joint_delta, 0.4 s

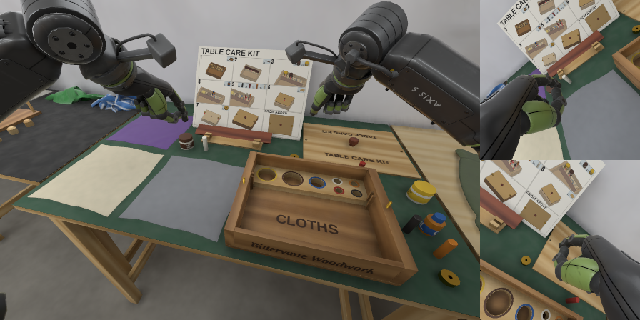R joints 99 21 -69 82 -117 95 -125, 578 -70 173, 0 0 -100, 100 0 0, 0, tips 33 80 94, 29 110 121, 5 40 65, -10 37 61, -22 36 57. L joints 107 62 -69 118 84 -98 54, 430 253 195, 0 0 -100, -100 0 0, 0, tips 33 -78 95, 29 -110 121, 6 -40 64, -10 -38 59, -22 -38 54. Torso joints 234. Base. Camera 106 21 415, 76 17 -63, 22 -97 0

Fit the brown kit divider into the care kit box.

R497490498485497491499500t500499501i500500500m500500499r500501498l500501498 L488502498480490516481500t500500500i500500500m500500500r500500500l500500500 B500500500
